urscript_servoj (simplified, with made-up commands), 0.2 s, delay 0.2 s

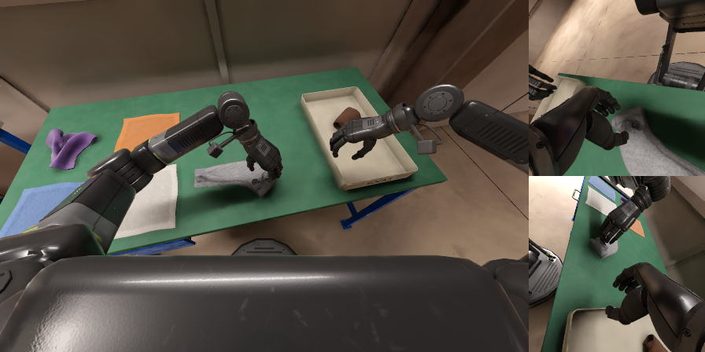R joints 65 73 -68 114 106 -60 -42, 378 -248 972, 0 1 -100, 25 97 1, 40, tips 15 19 125, 21 74 126, 4 74 125, -12 75 121, -28 76 110. L joints 55 23 -62 104 82 -88 -48, 345 11 916, 7 12 -99, 49 86 14, 46, tips 15 -16 124, 21 -77 125, 4 -77 125, -13 -78 122, -28 -80 109. Torso joints 333. Base. Head 0 60. Camera 65 -2 1407, 48 0 -88, 0 -100 0
right: servoj([1.1273, 1.2710, -1.1891, 1.9914, 1.8462, -1.0542, -0.7385])
right: rq_move(149)
right: set_thumb([0.015, 0.019, 0.125])
right: set_index([0.021, 0.074, 0.126])
right: set_middle([0.004, 0.074, 0.125])
right: set_ring([-0.012, 0.075, 0.121])
right: set_little([-0.028, 0.076, 0.110])
left: servoj([0.9649, 0.4059, -1.0843, 1.8203, 1.4376, -1.5445, -0.8456])
left: rq_move(133)
left: set_thumb([0.015, -0.016, 0.124])
left: set_index([0.021, -0.077, 0.125])
left: set_middle([0.004, -0.077, 0.125])
left: set_ring([-0.013, -0.078, 0.122])
left: set_little([-0.028, -0.080, 0.109])
set_torso([0.333])
set_base([0.000, 0.000, 0.0000])
set_head([-0.0001, 1.0513])

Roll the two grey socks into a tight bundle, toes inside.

right: servoj([1.1244, 1.2737, -1.1849, 1.9792, 1.8647, -1.0670, -0.7728])
right: set_thumb([0.015, 0.020, 0.125])
left: servoj([0.9546, 0.2870, -1.2221, 1.7195, 1.3170, -1.5391, -0.9397])
left: set_thumb([0.015, -0.017, 0.124])
left: set_little([-0.027, -0.080, 0.109])
